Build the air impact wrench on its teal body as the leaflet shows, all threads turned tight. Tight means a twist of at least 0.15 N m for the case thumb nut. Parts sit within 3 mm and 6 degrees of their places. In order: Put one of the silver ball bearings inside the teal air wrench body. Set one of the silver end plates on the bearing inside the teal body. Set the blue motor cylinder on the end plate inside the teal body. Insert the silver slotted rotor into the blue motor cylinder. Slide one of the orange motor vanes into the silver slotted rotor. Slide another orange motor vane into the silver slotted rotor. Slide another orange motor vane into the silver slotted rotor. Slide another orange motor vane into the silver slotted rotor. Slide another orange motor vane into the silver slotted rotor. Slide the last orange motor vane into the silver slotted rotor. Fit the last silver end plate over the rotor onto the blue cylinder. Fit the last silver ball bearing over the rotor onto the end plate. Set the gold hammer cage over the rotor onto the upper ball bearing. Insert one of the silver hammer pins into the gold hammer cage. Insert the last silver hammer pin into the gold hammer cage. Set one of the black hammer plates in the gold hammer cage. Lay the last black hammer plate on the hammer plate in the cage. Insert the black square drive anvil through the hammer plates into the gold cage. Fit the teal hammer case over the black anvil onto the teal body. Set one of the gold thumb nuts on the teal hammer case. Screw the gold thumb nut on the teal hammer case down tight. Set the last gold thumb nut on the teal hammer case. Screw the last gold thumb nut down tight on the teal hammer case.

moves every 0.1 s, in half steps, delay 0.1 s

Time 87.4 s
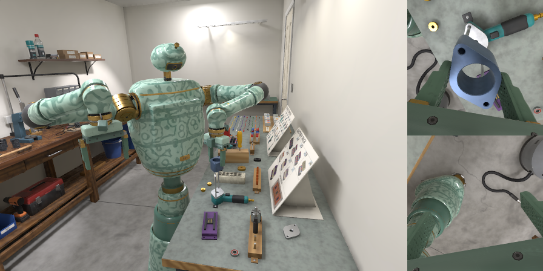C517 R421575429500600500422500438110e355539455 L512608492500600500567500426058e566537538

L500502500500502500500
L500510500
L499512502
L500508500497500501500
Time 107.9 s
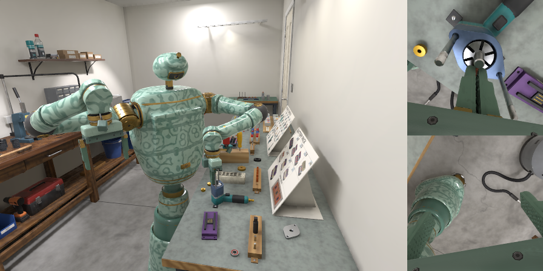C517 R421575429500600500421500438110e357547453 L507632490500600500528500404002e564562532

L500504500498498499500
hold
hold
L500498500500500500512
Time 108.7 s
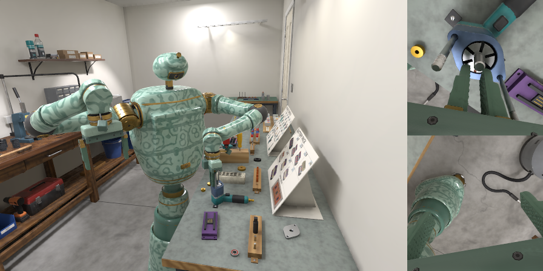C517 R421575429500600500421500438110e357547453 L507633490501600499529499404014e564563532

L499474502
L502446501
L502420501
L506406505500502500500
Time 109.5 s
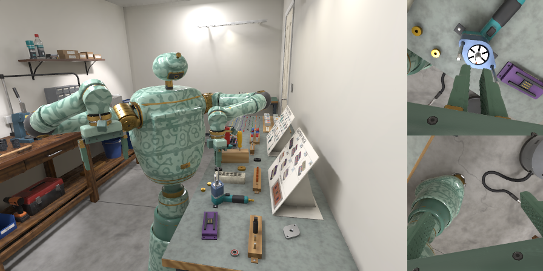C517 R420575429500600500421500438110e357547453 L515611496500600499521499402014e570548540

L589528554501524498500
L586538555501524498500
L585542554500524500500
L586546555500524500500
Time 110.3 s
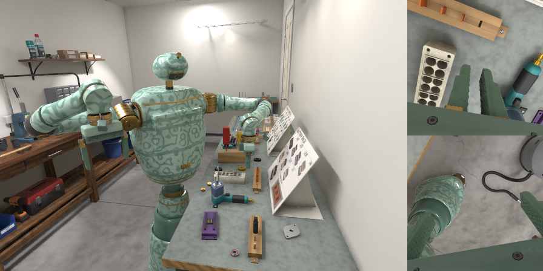C517 R421575429500600500421500438110e357547453 L553627519499600499486499401014e584562582

L552552534499514497500
L528550516501508498500
L509532505
L502512501
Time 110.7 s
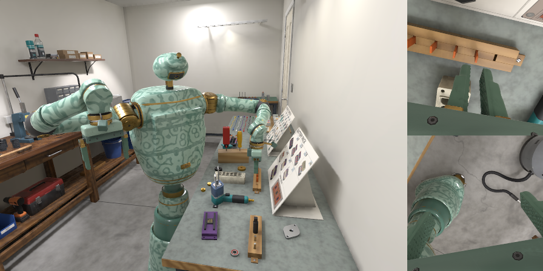C517 R421575429500600500421500438110e357547453 L562638525500600500477500403014e583567592

hold
hold
L498514499
L498530499
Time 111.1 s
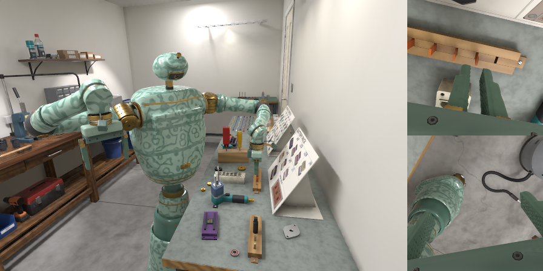C517 R421575429500600500421500438110e357547453 L563638525500600500477500403014e583568592

L500536500
L499530502
L499518502
hold
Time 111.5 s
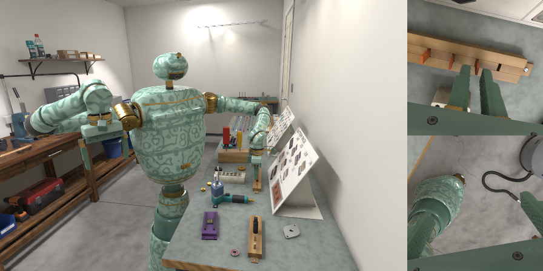C517 R421575429500600500421500438110e357547453 L563646525500600500477500403014e582571592

hold
L498498499497500501486
hold
L500500500500500500500
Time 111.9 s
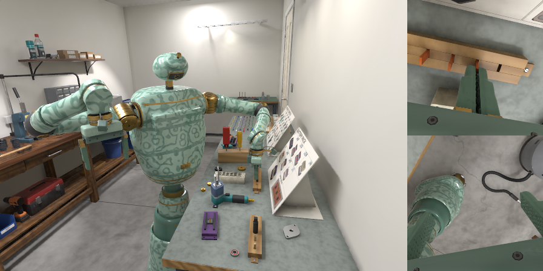C517 R421575429500600500421500438110e357547453 L562646525500600499477499403002e582571592

hold
L500496500
L499484502
L499470502
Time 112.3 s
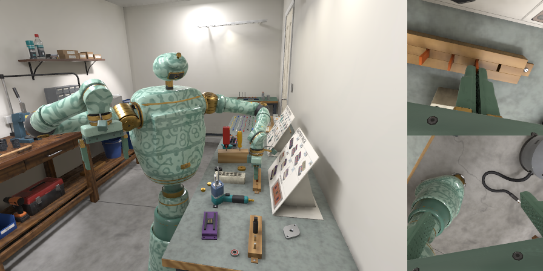C517 R421575429500600500421500438110e357547453 L563645524500600499477499403002e582571592

L499462502
L500464500
L500476500
hold
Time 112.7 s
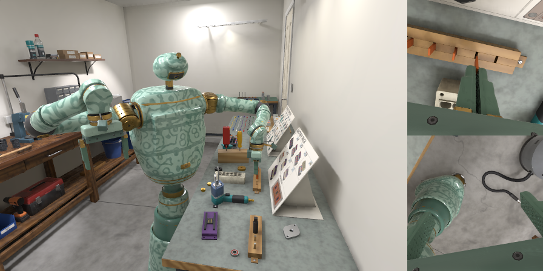C517 R421575429500600500421500438110e357547453 L562638525500600499476499403002e583568593

hold
hold
L500486500500516500500
L502470501500532500500
L501464503500538500500
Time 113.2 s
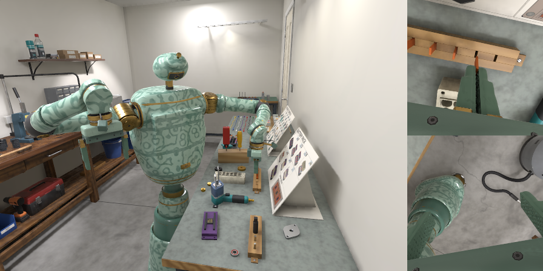C517 R421575429500600500421500438110e357547453 L562637524500600499472499404002e583567593

L497464501500538500500
L496466498501538498500
L495470497501538498500
L491474495500538500500
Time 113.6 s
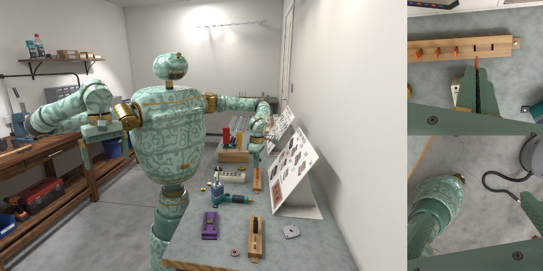C517 R421575429500600500421500438110e357547453 L562629524500600499447500415002e583565593

L488478492500538500500
L483480489500538500500
L479486485500538500500
L475490483500538500500
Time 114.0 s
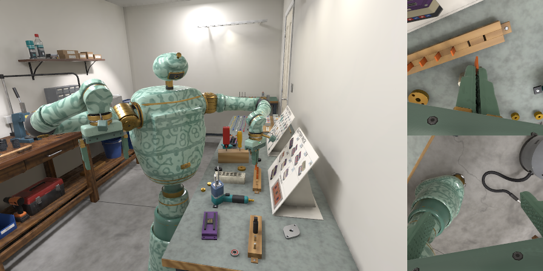C517 R421575429500600500421500438110e357547453 L560624523500600500425500434002e583563591

L473492482498538499500
L471492483498538499500
L471494483500538500500
L470494480500538500500
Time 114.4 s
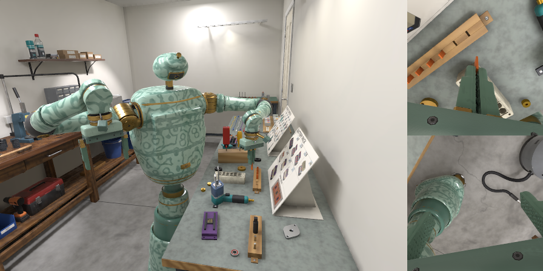C517 R421575429500600500421500438110e357547453 L554622519500600499409500458002e584564585

L472494479500538500500
L472494481500538500500
L470494480500538500500
L470492480500538500500
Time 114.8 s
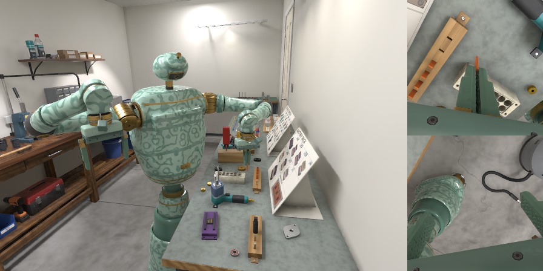C517 R421575429500600500421500438110e357547453 L548621515500600500401500485002e583565578

L472492481500536500500
L472494481497538501500
L472494481497538501500
L470494480500538500500
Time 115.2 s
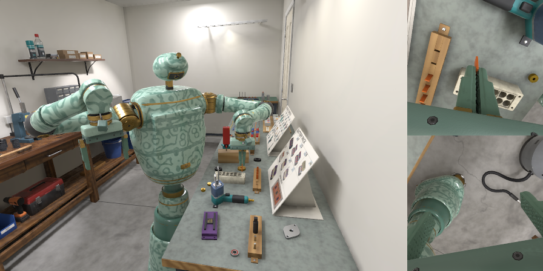C517 R421575429500600500421500438110e357547453 L542620510500600500401500513002e582566571

L472494481500538500500
L472494481500538500500
L472494481498536499500
L470492480498538499500
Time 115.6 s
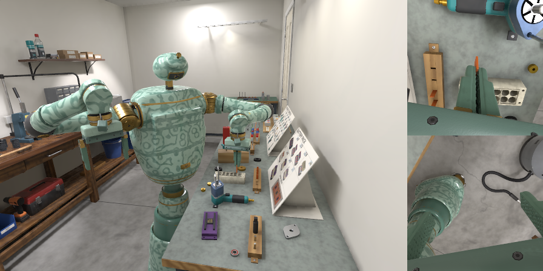C517 R421575429500600500421500438110e357547453 L535619506499600500409500541002e580567563

L472492481500538500500
L472494481500538500500
L472494481498536499500
L472494481498536499500
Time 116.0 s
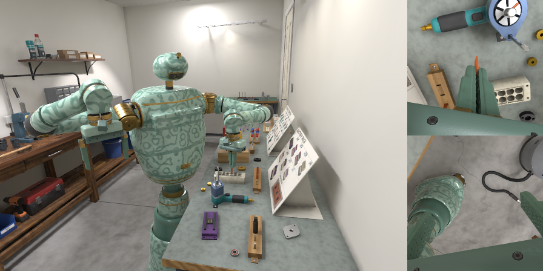C517 R421575429500600500421500438110e357547453 L529617502500600500424500565002e578568556

L472494481500538500500
L470496480500540500500
L472498481500538500500
L472504481498536499500
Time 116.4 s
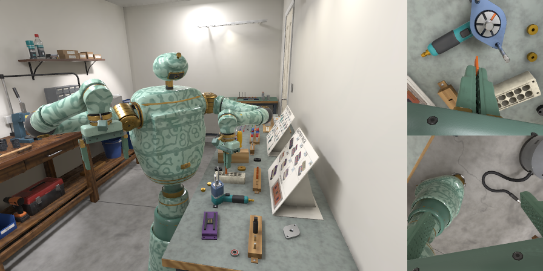C517 R421575429500600500421500438110e357547453 L523616497500600500446500584002e574569548

L471514483498536499500
L478534486500528500500
L488546492500516500500
L495534497
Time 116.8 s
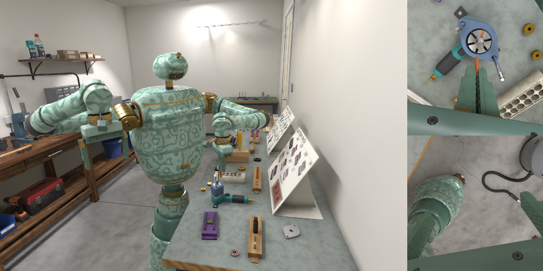C517 R421575429500600500421500438110e357547453 L517620494500600500468500595002e570574543

hold
hold
hold
L500506500501502498500
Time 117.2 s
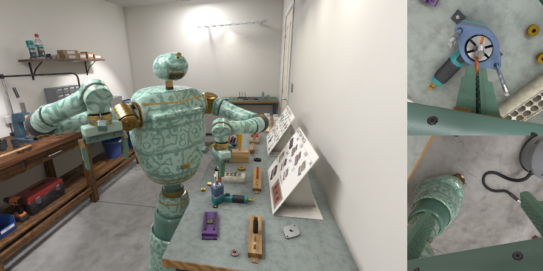C517 R421575429500600500421500438110e357547453 L517624493500600500471500596002e569578543

L499512502501504498500
L499514502501504498500
L500512500
L500508500
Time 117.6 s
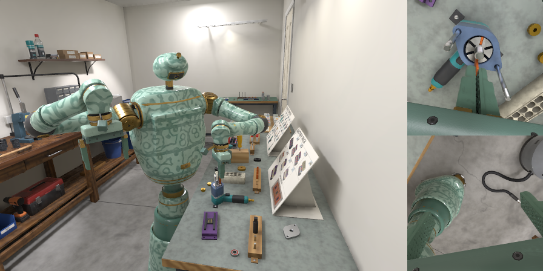C517 R421575429500600500421500438110e357547453 L517626493501600500473500596002e568579543

hold
hold
hold
L500512500
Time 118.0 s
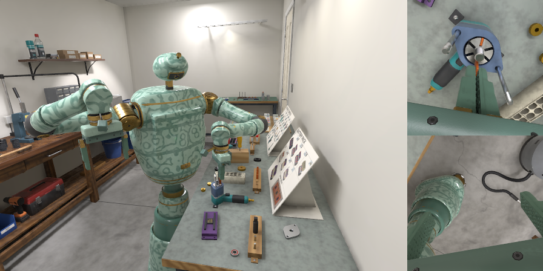C517 R421575429500600500421500438110e357547453 L517628493501600500473500596002e568580543

L500524500
L500528500
L499524502
hold
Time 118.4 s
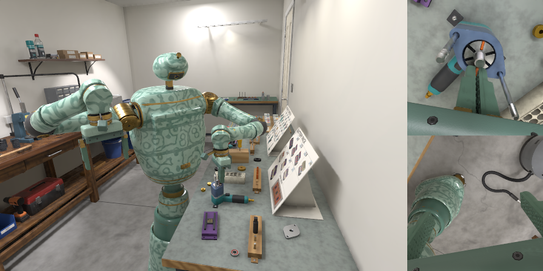C517 R421575429500600500421500438110e357547453 L517632493501600501473500596002e567583544

L500504500
hold
hold
L500498500500500500512
hold
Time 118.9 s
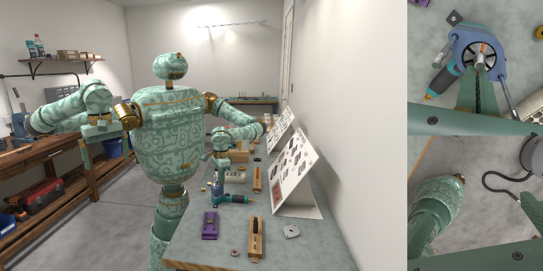C517 R421575429500600500421500438110e357547453 L517634493501600500473500596002e567584544

hold
L499500502
L501496503
L501472503
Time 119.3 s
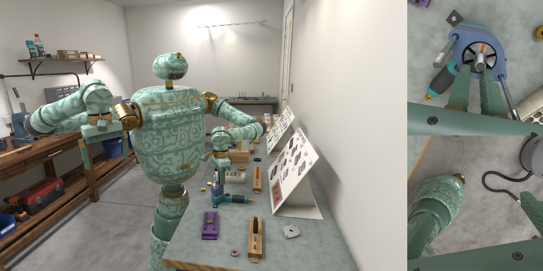C517 R421575429500600500421500438110e357547453 L516633493501600500473500596014e567584544

L502444501
L502416501500498500500
L504406505500494500500
L513422514500482500500
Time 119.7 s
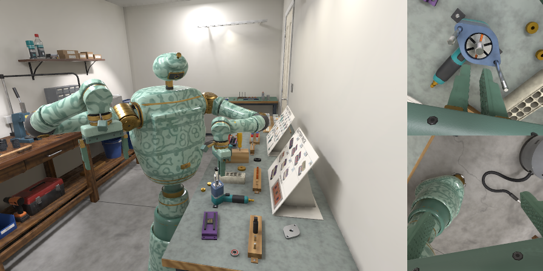C517 R421575429500600500421500438110e357547453 L517620493501600500472500596014e569576542

L521454520502468501500
L526480524502462501500
L528494525502462501500
L528504523500462500500
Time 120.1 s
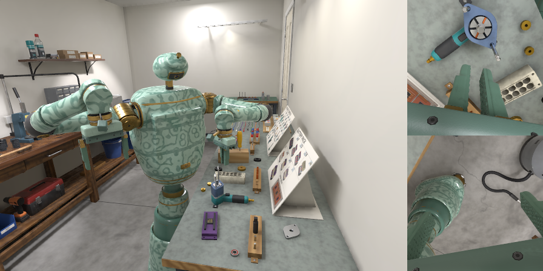C517 R421575429500600500421500438110e357547453 L522611497501600500451500587014e573564545

L528508523500460500500
L526510524500460500500
L527510523499462502500
L527512523500462500500
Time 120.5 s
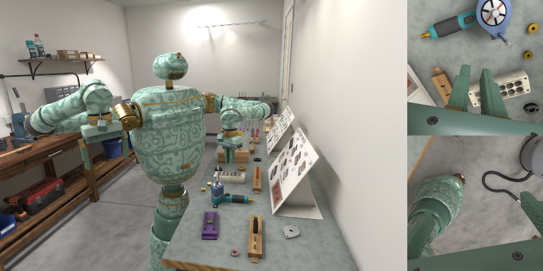C517 R421575429500600500421500438110e357547453 L528613502501600500428500569014e577563553

L527514523502462501500
L525512522500462500500
L524512523500462500500
L526512524500462500500
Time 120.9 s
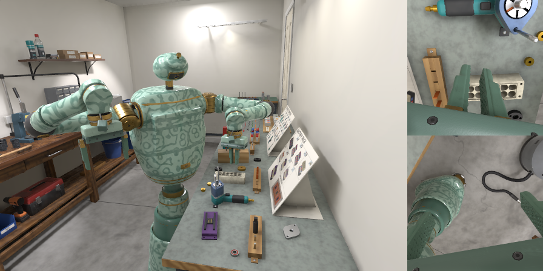C517 R421575429500600500421500438110e357547453 L533616507500600500411500545014e580563561

L527514523500462500500
L527514523500462500500
L525514522500462500500
L525512522500462500500
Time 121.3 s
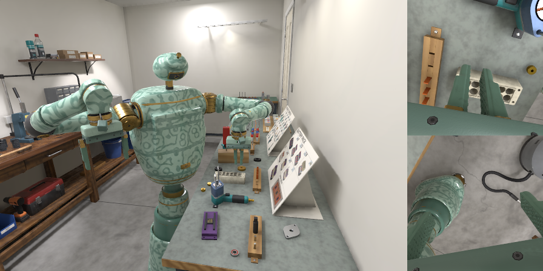C517 R421575429500600500421500438110e357547453 L539619512500600500402500518014e582563569

L527512523500462500500
L527512523500462500500
L527512523500460500500
L527512523500460500500
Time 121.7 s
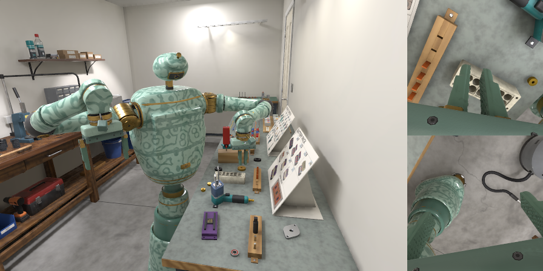C517 R421575429500600500421500438110e357547453 L545622516500600500401500490014e583563577

L527514523500462500500
L527514523500462500500
L527512523500460500500
L527512523500462500500
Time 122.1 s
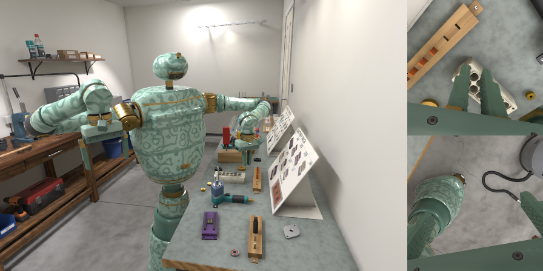C517 R421575429500600500421500438110e357547453 L551625521500600500408500461014e584564585

L525512522500462500500
L527514523500462500500
L527514523500462500500
L525514522502460501500
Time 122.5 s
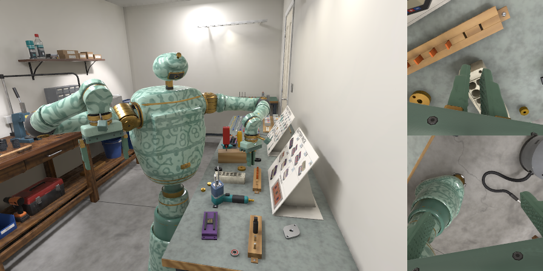C517 R421575429500600500421500438110e357547453 L556628526500600499423500437014e583564592

L525514522502462501500
L523514521500462500500
L520516517500462500500
L515520514500462500500
